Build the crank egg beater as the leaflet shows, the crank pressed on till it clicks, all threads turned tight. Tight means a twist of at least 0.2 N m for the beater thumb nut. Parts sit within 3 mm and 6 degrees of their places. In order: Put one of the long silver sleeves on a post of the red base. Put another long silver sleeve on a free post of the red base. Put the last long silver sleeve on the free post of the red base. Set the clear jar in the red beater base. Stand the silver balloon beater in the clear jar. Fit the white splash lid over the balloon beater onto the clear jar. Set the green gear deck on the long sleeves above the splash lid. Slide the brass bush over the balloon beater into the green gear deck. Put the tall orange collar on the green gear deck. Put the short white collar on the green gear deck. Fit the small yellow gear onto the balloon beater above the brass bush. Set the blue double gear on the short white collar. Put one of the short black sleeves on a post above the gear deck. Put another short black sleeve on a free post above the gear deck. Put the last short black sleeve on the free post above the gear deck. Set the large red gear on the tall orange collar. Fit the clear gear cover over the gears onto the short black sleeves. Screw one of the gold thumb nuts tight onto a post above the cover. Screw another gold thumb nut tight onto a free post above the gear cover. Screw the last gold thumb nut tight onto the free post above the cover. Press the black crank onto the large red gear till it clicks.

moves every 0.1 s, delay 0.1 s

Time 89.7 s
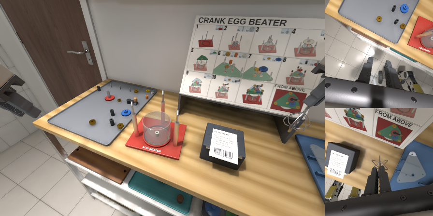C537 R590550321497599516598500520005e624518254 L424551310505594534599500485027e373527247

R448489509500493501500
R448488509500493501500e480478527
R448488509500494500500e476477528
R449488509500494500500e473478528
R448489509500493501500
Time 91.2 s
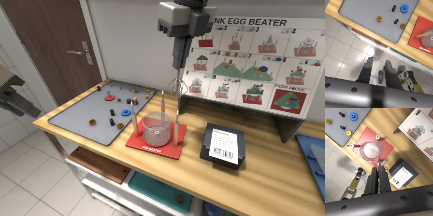C537 R508532336491599514585500553005e573495291 L424551310505594534599500485027e373527247

R471503505500496501500
R487511502
R497509501
hold
hold
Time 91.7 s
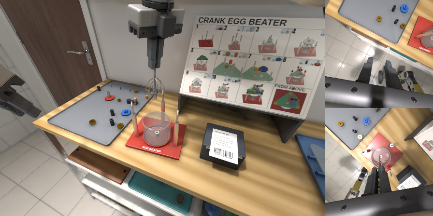C537 R495534338490599513582501558005e560496294 L424551310505594534599500485027e373527247

hold
hold
hold
R501500499
hold
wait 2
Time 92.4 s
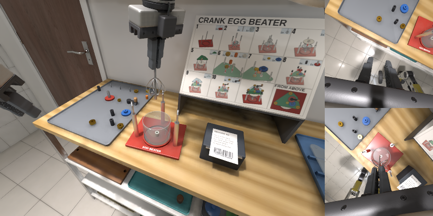C537 R495534338490599513582501557005e561496294 L424551310505594534599500485027e373527247

R499510500
R499521500
R500531501500500499500
R501536501
R501539500
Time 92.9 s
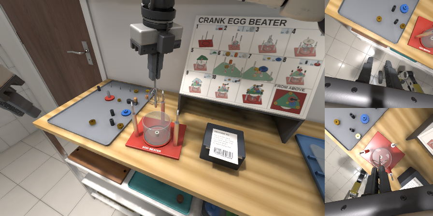C537 R495544338491599513582500558005e562499295 L424551310505594534599500485027e373527247

R500539500
R500539501
R500538501
R500531500
R500522500e500506502
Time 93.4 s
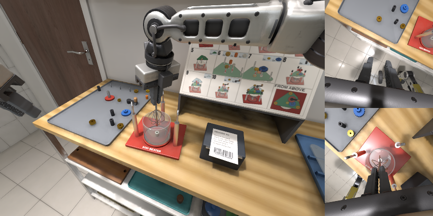C537 R495565338491599513582500557005e565508299 L424551310505594534599500485027e373527247

R500512500
hold
hold
hold
R500503500
R500506500
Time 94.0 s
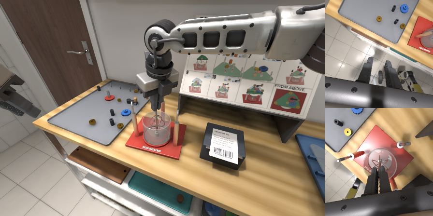C537 R495569338491599513582500558005e565509300 L424551310505594534599500485027e373527247

R500507500
R500506500
R500505500
R500504500
hold
